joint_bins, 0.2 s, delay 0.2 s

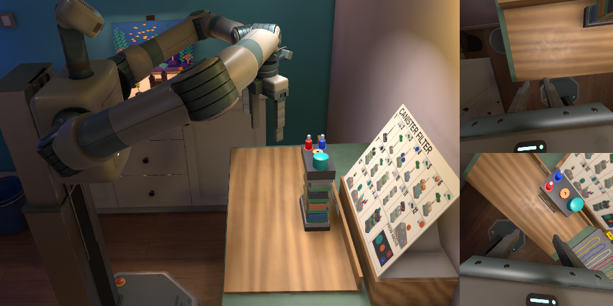R joints 119 22 -101 99 -64 87 37, 562 -54 1141, 1 0 -100, 59 -81 0, 90. L joints 105 55 -92 120 102 -94 -113, 506 281 1050, 0 0 -100, 3 -100 0, 37. Torso joints 695. Base. Camera 513 -1119 1720, -5 85 -52, 100 2 -5

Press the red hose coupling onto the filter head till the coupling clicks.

128 128 128 129 128 128 128 180 128 128 128 128 128 128 128 74 128 128 128 128
